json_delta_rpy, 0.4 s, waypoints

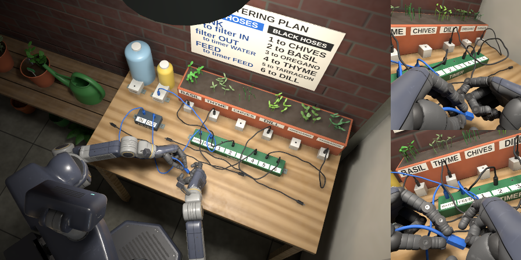R 446 66 955, -7 76 -64, 100 9 0, 26, tips 16 19 106, 16 75 108, 6 44 73, -10 41 64, -21 39 58. L 441 79 980, 11 -79 -60, -99 -11 -4, 0, tips 14 -39 124, 24 -53 126, 6 -51 124, -10 -42 60, -22 -41 54. Base. Camera 202 -350 2372, 25 34 -91, 79 -61 -2

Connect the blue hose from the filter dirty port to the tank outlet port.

{"right": {"position": {"x": 1.5, "y": -18.5, "z": 12.8}, "rotation": {"roll": 0.1, "pitch": 0.1, "yaw": -0.1}, "thumb": {"thumb_x": -0.1, "thumb_y": -0.1, "thumb_z": -0.1}, "index": {"index_x": -0.1, "index_y": 0.3, "index_z": -0.4}, "middle": {"middle_x": 0.0, "middle_y": 0.0, "middle_z": 0.5}, "ring": {"ring_x": 0.0, "ring_y": -1.0, "ring_z": 1.9}, "little": {"little_x": 0.4, "little_y": 0.1, "little_z": 0.6}}, "left": {"position": {"x": -0.9, "y": 2.2, "z": 3.3}, "rotation": {"roll": -0.1, "pitch": 0.2, "yaw": 0.0}, "thumb": {"thumb_x": 1.1, "thumb_y": -4.1, "thumb_z": -1.1}, "index": {"index_x": -1.4, "index_y": 3.5, "index_z": -1.0}, "middle": {"middle_x": 0.0, "middle_y": -0.1, "middle_z": -0.4}, "ring": {"ring_x": -0.2, "ring_y": 0.5, "ring_z": -0.7}, "little": {"little_x": 0.9, "little_y": 0.7, "little_z": -0.3}}, "base": {"forward": -0.1, "left": 0.0, "turn_left": 0.0}}
